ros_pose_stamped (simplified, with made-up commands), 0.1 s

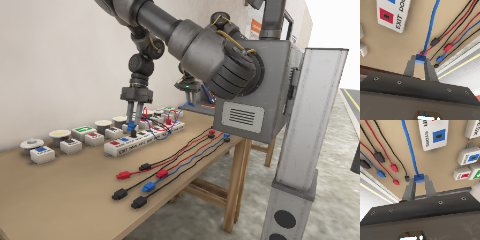R 462 -242 165, 0 -34 -94, 100 -1 0, 23. L 421 237 165, -12 31 -94, -97 -23 5, 23. Base. Camera -130 756 400, 53 -80 -28, -82 -57 7
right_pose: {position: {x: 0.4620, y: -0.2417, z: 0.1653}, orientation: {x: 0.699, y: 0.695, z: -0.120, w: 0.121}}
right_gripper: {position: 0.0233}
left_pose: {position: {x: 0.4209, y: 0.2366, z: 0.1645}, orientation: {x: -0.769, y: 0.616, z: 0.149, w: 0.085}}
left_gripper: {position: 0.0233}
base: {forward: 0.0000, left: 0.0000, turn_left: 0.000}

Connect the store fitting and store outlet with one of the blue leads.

right_pose: {position: {x: 0.4921, y: -0.2526, z: 0.1873}, orientation: {x: 0.706, y: 0.702, z: -0.063, w: 0.062}}
right_gripper: {position: 0.0004}
left_pose: {position: {x: 0.4387, y: 0.1803, z: 0.1863}, orientation: {x: -0.767, y: 0.634, z: 0.089, w: 0.032}}
left_gripper: {position: 0.0003}
